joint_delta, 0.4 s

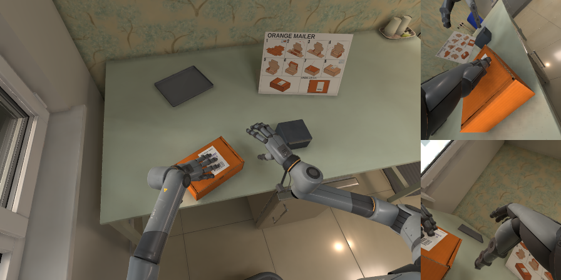R joints 22 44 -45 114 -34 -38 83, 616 -60 1181, 72 26 -64, 62 15 77, 96, tips 17 -13 122, 29 106 123, 6 107 125, -18 107 121. L joints 40 58 -42 95 94 -53 -52, 621 184 1047, 21 -7 -98, -23 97 -11, 30, tips 58 -103 74, 34 -145 94, 6 -155 99, -22 -144 97. Torso joints 811. Base. Camera 224 277 1938, 51 -20 -84, -34 -94 2

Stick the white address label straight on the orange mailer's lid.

R502499499497502501500500t500500500i500501501m500500500r500500500 L508495486494484494509483t500500500i499508509m500505507 B500500500
